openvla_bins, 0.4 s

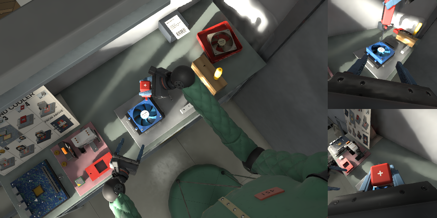R -86 -88 1134, -75 13 65, 3 -97 22, 42. L -135 154 1185, 28 -78 57, 95 30 -6, 80. Base. Camera 2135, 0 -23 -97

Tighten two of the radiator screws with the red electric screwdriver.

127 126 121 127 126 120 73 128 128 128 128 128 128 186 128 128 128
